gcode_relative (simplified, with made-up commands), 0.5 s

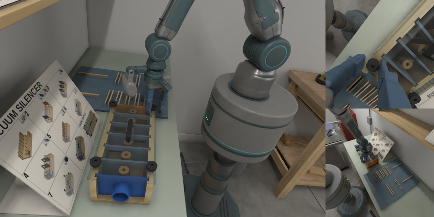R 420 144 127, 0 -1 -100, 83 56 0, 38. Base. Camera 353 820 621, 2 -81 -58, -98 -12 14

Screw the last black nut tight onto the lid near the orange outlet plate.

G91 G1 X-17.5 Y7.1 Z0.4 A0.2 B-0.1 C63.2 S37.8
